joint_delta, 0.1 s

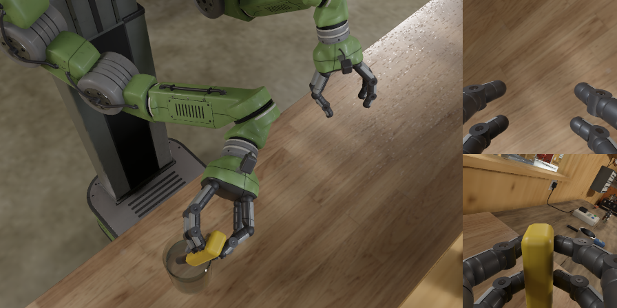R joints -25 -1 51 56 67 107 -74, 616 -216 210, 49 -85 -19, -76 -52 38, 17, tips 19 -16 146, 18 17 146, -18 17 146, -18 -16 146. L joints 4 -25 78 71 45 -124 91, 546 222 153, 43 0 -90, -57 -78 -27, 61, tips 18 38 146, 18 -39 147, -18 -38 147, -18 38 147. Torso joints 783. Camera 839 -380 859, -42 39 -82, 68 73 0

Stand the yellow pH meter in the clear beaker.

R501501483493504492526485t500527486i500460476m500459474r500538478 L500500500501500500500499t500500500i500500500m500500500r500500500
